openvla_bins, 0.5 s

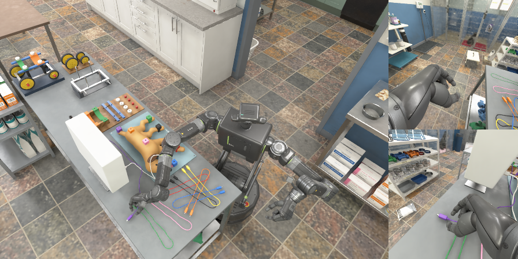R -322 441 1441, -31 86 41, -82 -46 35, 9, tips 15 29 124, 15 64 125, 6 44 74, -10 40 66, -22 39 60. L 347 394 1255, -69 38 61, 16 -74 65, 10, tips 15 -29 124, 15 -65 126, 6 -43 74, -10 -40 66, -21 -39 59. Base. Camera 1446, 5 -65 -76

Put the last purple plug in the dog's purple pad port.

108 152 140 104 119 145 26 128 128 128 128 128 128 128 128 128 128 128 128 128 128 128 128 128 128 128 128 128 26 128 128 128 128 128 128 128 128 128 128 128 128 128 128 128 128 128 128
